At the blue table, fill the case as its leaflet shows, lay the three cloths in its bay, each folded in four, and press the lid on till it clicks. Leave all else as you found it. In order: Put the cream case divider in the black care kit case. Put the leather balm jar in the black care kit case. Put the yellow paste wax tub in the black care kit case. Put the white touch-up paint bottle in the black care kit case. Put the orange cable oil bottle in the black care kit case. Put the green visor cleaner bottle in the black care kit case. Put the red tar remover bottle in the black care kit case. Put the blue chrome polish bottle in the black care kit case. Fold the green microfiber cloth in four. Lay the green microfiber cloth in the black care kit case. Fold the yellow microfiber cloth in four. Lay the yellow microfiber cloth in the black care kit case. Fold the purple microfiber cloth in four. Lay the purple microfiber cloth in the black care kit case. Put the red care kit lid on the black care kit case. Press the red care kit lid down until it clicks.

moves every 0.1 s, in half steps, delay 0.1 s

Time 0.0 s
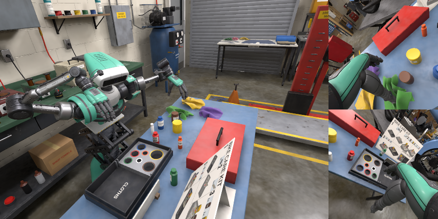C529 R423604430500600501583501444096t515488623i521606624m504606625r487607622l472604602e325588428 L514620506500600500417500556096t515512623i521394624m504394625r487393622l472396602e493613595

hold
B502500500
B509500500
B517500500
R505502496 B525500500
L505504496 B530500500
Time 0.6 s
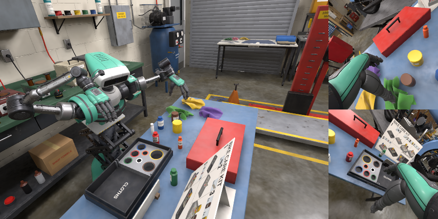C529 R426604427500600500583500444096t515488623i521606624m504606625r487607622l472604602e328588426 L517620504500600500417500556096t515512623i521394624m504394625r487393622l472396602e495613593

B533500500
B532500500
B529500500
B524500500
B517500500
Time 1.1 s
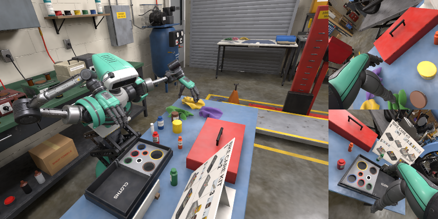C529 R441604417500600501583501444096t515488623i521606624m504606625r487607622l472604602e341588416 L532621494500600500417500556096t515512623i521394624m504394625r487393622l472396602e509613583

B508500500
hold
hold
hold
hold
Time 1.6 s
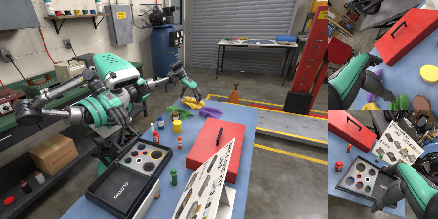C529 R443604416500600500583500444096t515488623i521606624m504606625r487607622l472604602e345588414 L534620492500600500417500556096t515512623i521394624m504394625r487393622l472396602e513613581

hold
hold
hold
hold
hold
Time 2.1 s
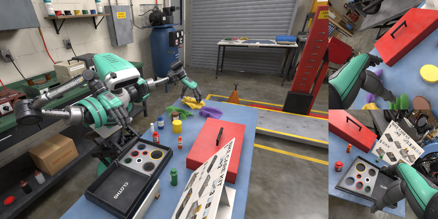C529 R443604416500600501583501444096t515488623i521606624m504606625r487607622l472604602e345588414 L534620492500600500417500556096t515512623i521394624m504394625r487393622l472396602e513613581

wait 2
Ri501500500r500487501l500497502
Ri502500500m501500500r500460494l502476507
Rm502500500r502439468l506444494
Ri502500500m502500500r503448450l507438465
Rr502474452l505460454
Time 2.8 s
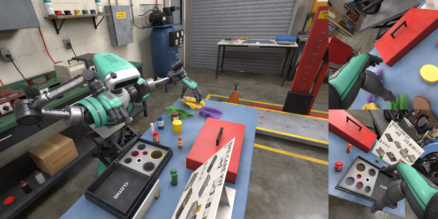C529 R443604416500600501583501444096t515488623i523605624m505606625r488554605l475563606e345588414 L534620492500600500417500556096t515512623i521394624m504394625r487393622l472396602e513613581

Rr501494473l502489463
Rl500500487
Rt500501500i500497501m500499500r500500497l500501494
R502502493t500506501i500490501m500493500
R507504485t500511501i500485501m500488500
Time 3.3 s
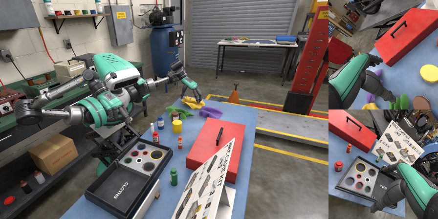C529 R443604416500600501583501444096t515488623i524604625m506606625r490540567l478538561e345588414 L534620492500600500417500556096t515512623i521394624m504394625r487393622l472396602e513613581

R512508470500498500500t500515501i500488500m500488500
R518514457t500513501i500490500m500488500
R523518447500496500500t500512500i500489500m500488500
R528520437t500512500i500489500m500488500
R530522431500496500500t500511500i500489500m500488500
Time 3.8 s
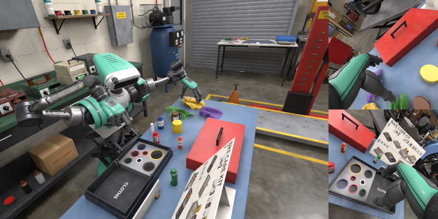C529 R448608405499600501584501446063t515507625i524584626m506587625r490540566l478539560e347589412 L534620492500600500417500556096t515512623i521394624m504394625r487393622l472396602e513613581

R530522431t500511500i500488500m500488500
R528522432499496498500t500510500i500490500m500488500
R528522432497496499500t500509500i500494500m500495500
R530522430497496499500t500503500i500497500m500495500
R530522431t500504500
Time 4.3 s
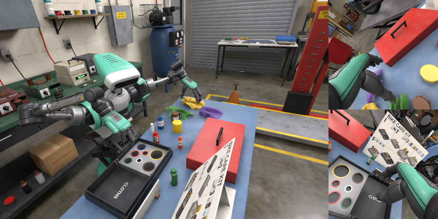C529 R456614386499600500586501448033t515523625i524569626m506572625r490540566l478539560e353589408 L534620492500600500417500556096t515512623i521394624m504394625r487393622l472396602e513613581

R530522431499496498500t500504499i500497499m500496499
R530522431t500501500i500499500m500499500
R529524434500496500500t500501500
R528528437i500501500
R529534440499498498500
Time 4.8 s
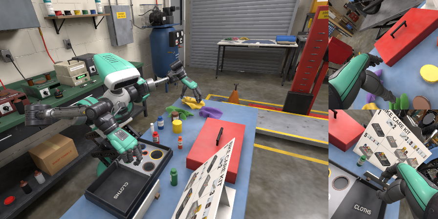C529 R464621367499600501587501452028t515525624i524568626m506569625r490540566l478539560e363588405 L534620492500600500417500556096t515512623i521394624m504394625r487393622l472396602e513613581

R529542445
R526550450499498498500
R526554454
R523550459
R521544465
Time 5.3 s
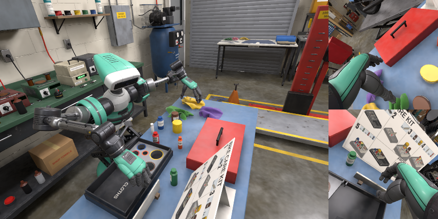C529 R471634353500600501588501453028t515525625i524568625m506569625r490540566l478539560e373590401 L534620492500600500417500556096t515512623i521394624m504394625r487393622l472396602e513613581

R516536473498498501500
R512526481
R507512489499500498500
hold
hold
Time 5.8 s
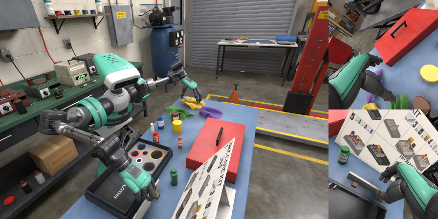C529 R475641347500600500588500453028t515525625i524568625m506569625r490540566l478539560e379593399 L534620492500600500417500556096t515512623i521394624m504394625r487393622l472396602e513613581

hold
hold
R500504500t500503500i500497500m500497500
R500510500t501508498m500496498r500500499
R500518500t500502500i500499500m500498500r501500500
R501524502t500507498i499497499m500497499
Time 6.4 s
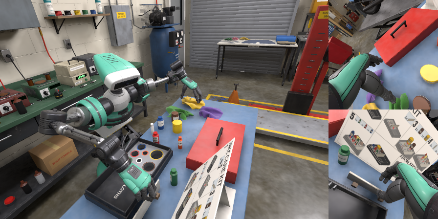C529 R475642348500600500588500453024t515528624i524566625m506567625r490540566l478539560e379593399 L534620492500600500417500556096t515512623i521394624m504394625r487393622l472396602e513613581

R500528500t501514496i499493498m500494498r500500497l501501498
R500528500t500501500i500499500m501500500r499500500l501500500
R500528500t499494502i501502501m500502501
R500526500r500500502
R500520500m500501501
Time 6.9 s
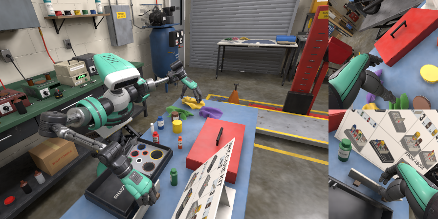C529 R475649348500600500588500453015t515534623i523563625m506564624r490540565l479539559e379595398 L534620492500600500417500556096t515512623i521394624m504394625r487393622l472396602e513613581

R500512500t500498500
R500506500
hold
hold
hold
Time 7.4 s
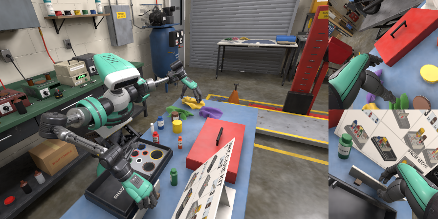C529 R475653348500600500588500453022t515528624i524565625m506565625r490540566l479539560e379596398 L534620492500600500417500556096t515512623i521394624m504394625r487393622l472396602e513613581

hold
Rt500503500i500498500m500497500
Rt500505500i500495500m500495500
Rm500495500
Rt500504500i500495500m500495500
Rt500504500i500495500m500495500
Rt500504500i500495500m500495500
Rt500504500i500495500m500495500
